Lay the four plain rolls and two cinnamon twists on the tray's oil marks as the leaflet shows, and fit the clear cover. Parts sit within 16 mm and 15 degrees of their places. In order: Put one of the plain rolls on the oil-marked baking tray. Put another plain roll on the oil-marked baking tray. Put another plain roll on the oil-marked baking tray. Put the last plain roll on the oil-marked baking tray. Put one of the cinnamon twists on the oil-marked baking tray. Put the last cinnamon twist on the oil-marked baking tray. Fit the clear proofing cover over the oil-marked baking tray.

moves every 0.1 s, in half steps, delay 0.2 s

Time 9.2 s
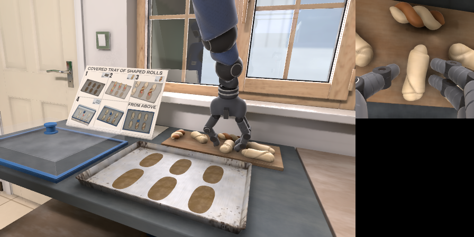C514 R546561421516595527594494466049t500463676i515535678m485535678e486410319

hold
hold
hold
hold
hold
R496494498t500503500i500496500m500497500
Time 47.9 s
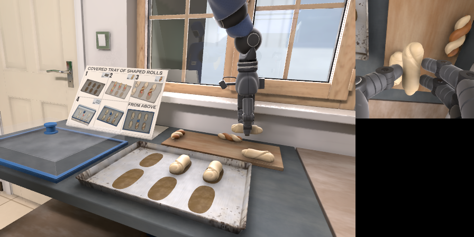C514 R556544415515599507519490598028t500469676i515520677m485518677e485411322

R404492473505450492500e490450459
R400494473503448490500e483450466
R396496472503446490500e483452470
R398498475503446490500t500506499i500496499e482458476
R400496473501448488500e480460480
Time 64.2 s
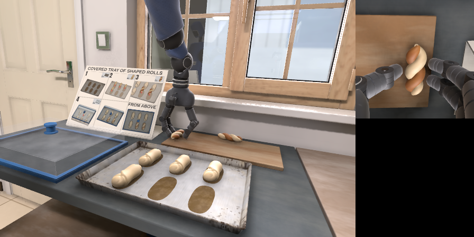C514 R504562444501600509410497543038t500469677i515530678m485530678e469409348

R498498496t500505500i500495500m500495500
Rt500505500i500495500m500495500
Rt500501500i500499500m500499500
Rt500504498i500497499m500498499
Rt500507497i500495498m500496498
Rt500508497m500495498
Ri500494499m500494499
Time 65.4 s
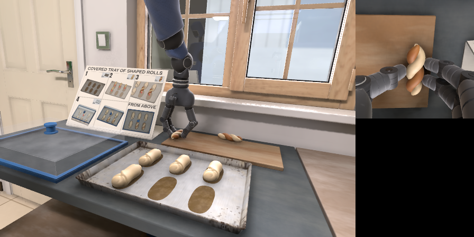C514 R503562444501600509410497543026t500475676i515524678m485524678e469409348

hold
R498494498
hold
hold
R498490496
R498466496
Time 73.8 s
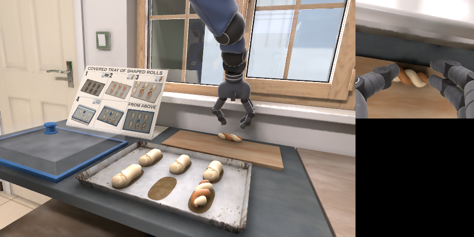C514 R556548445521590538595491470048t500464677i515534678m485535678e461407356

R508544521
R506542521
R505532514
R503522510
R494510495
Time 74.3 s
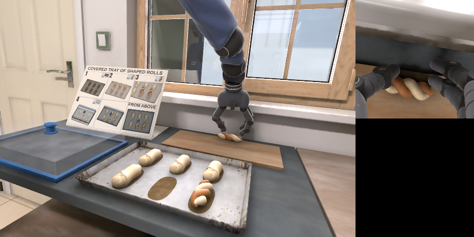C514 R558559451520590538595491470048t500464677i515534678m485535678e464418359

R488502481
R484496474
R485496470e498502504
R484496472e498500502
R484494476
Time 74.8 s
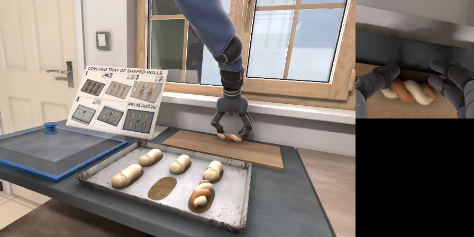C514 R556561448521590538595491470048t500464677i515534678m485534678e463416359

R489482485
R497466494
R500456500
R500454502500502500500t500501500
R496464496504528504500
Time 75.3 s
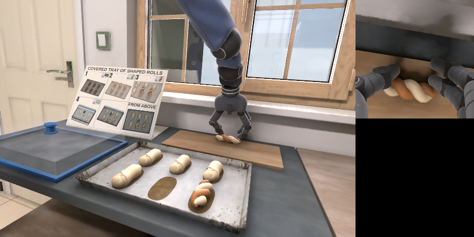C514 R554557444521590539595491470048t500464677i515534678m485534678e461410358

R491480489507558511500
R489490487509574513500
R491490489509576511500
R489492489509576511500
R489492489509578509500
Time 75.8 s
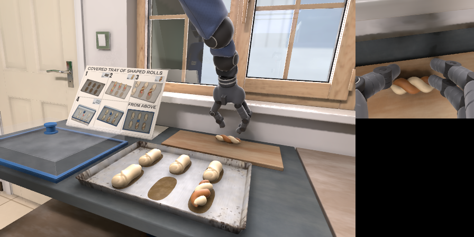C514 R553551443529590533575500434047t500465677i515534678m485534678e460403355

R489494487509578507500e496518518
R489494489509578507500
R491496489510576505500
R491498487512576505500
R491498487514576503500
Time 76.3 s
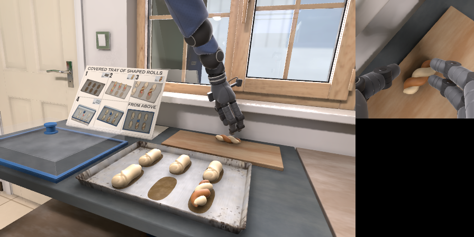C514 R551550440540590517513513402047t500465677i515534678m485534678e459403355

R491498485514572501500
R493498489508548501500
hold
R498496498500504500500
hold
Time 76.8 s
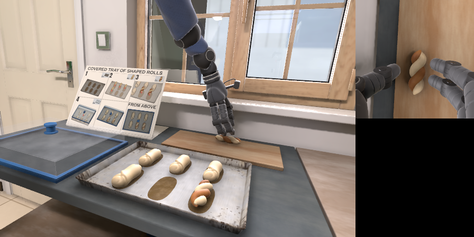C514 R550551437544590503458523412047t500465677i515534678m485534678e461408356

hold
hold
hold
R498494498
hold
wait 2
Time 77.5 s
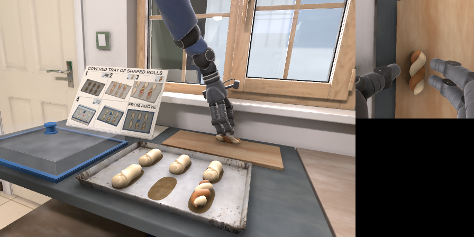C514 R550550437544590502458523412047t500465677i515534678m485534678e461408356

R500506498497498512500
R502516500492498525500
R506522501491498531500
R506520503491498531500
R504518500493498532500
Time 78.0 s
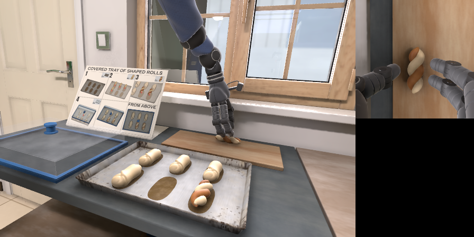C514 R550554437530595498456512411047t500465677i515534678m485534678e464415358

R502516500493498532500t500504500i500496500m500496500
R502518496496498524500t500503500i500498500m500498500
R500520496499500514500t500506498i500496499m500496499
R498512496t500505500i500495500m500495500
R498502496
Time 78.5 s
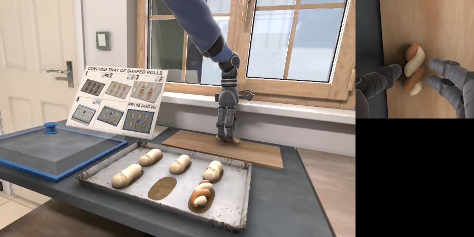C514 R551561438507600493456497410039t500469676i515531677m485531678e468429361

R496496498t500503501
Rt500504500i500496500m500496500
Rt500505500i500496500m500495500
R498496498t500499500i500496500m500499500
Rt500502499i500499499m500499499
Rt500505498i500497499m500497499
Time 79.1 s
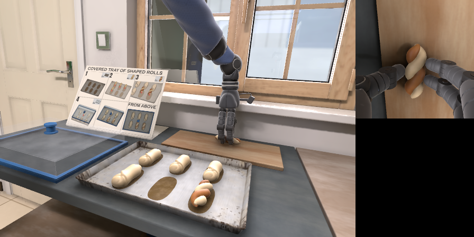C514 R551562438507600493456497410031t500473677i515526678m485526678e468430361

Rt500509497i500496498m500495498
Rm500495499
Rt500507498i500495499
Rm500495499
Ri500495499m500495499
Ri500495499m500495499
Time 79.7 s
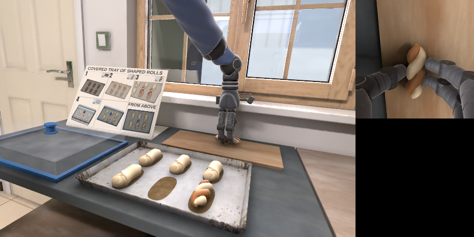C514 R551562438507600493456497410027t500476676i515525678m485525678e468430361

hold
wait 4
R496466496
R493440493500498500500
R483434484502490498500e489454491
R476446472503482494500
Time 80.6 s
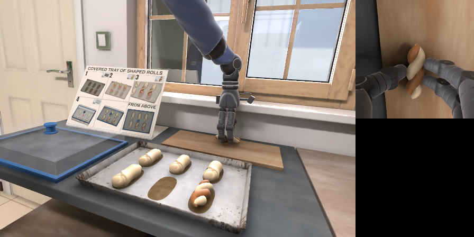C514 R550556438507600494456497410025t500476676i515524677m485524677e468425360

R475450466501478494500
R471460461501474494500
R468474457505472494500
R464482451505472494500
R459484442505468494500
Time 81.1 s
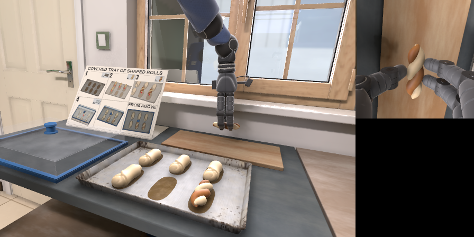C514 R545546430513599498474501403025t500476676i515524677m485524677e465404349

R450488433507462493500
R443492422507456493500
R437494416507452493500
R438496414505452492500
R436498412503452492500
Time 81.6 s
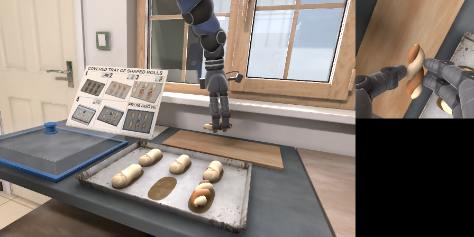C514 R532544413518598509509507401025t500476676i515524677m485524677e461384333

R436496414501450492500
R438496414501452490500e474460474
R438498412501452488500e472462477
R438498412499452488500
R438500412499452486500
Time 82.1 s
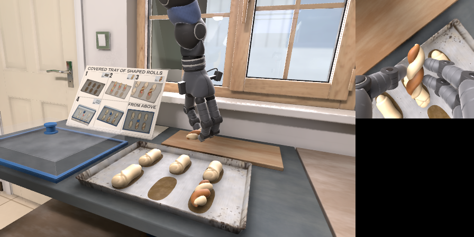C514 R516544391521596520553507415025t500476676i515524677m485524677e452369323

R438504414499454486500
R439508418497454486500
R448516429497460486500
R459524440499468488500e516512497
R470534457499476492500
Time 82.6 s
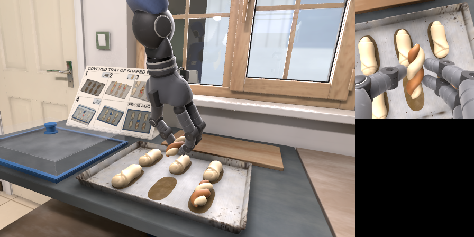C514 R499545369523593529584496446025t500476676i515524677m485524677e448362316

R482534474498484496500
R491520487
hold
hold
R498496498
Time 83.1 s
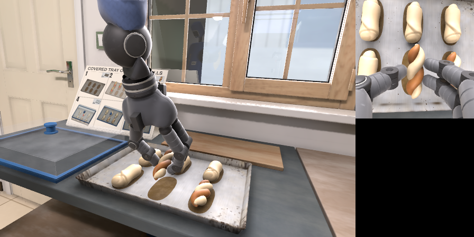C514 R494553361524592532591491460025t500476676i515524677m485524677e452366317

Ri500495499m500495499
hold
R500498498
R500498498
R500498498500500498500
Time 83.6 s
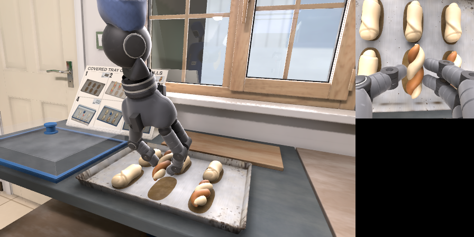C514 R494553361524592532591491459025t500476676i515523678m485524678e452366317

hold
hold
R500512500489500509500
R502526502476498518500
R504532504468498523500
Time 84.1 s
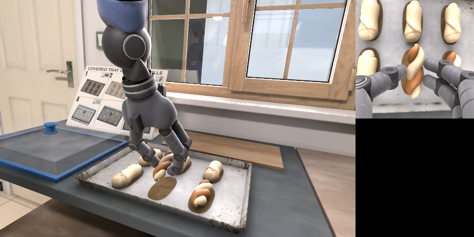C514 R494554361522593529591491460025t500476676i515523678m485523678e452367319

R504532502470498523500
R502528500478500516500
R500522498487500507500t500505499i500496499m500497499
R498512498t500502500i500499500m500499500
R498504498t500499500i500501500m500501500
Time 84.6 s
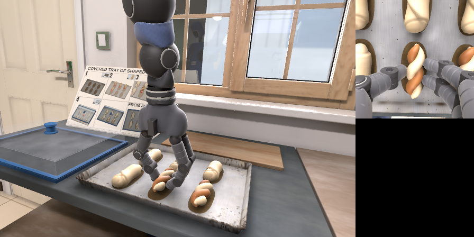C514 R495563361506600508592497462025t500476676i515523678m485523678e454374329

R498498498500500500500t500498500i500502500m500502500
Rt500497500i500504500m500504500
Rt500496500i500504500m500504500
R500498498t500488500i500510500m500512500
R500496498t500486500i500509500m500513500
